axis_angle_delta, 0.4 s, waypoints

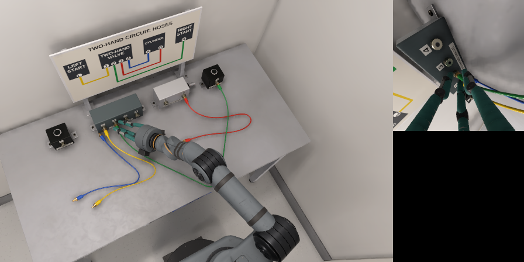R 746 94 55, 76 46 -47, -37 -29 -88, 28. Camera 176 185 1326, 30 -27 -91, -46 -88 11

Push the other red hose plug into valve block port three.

position: -3.6 -2.6 4.0; rotation: -0.48 -0.06 0.88 10.3; gripper: 2.7
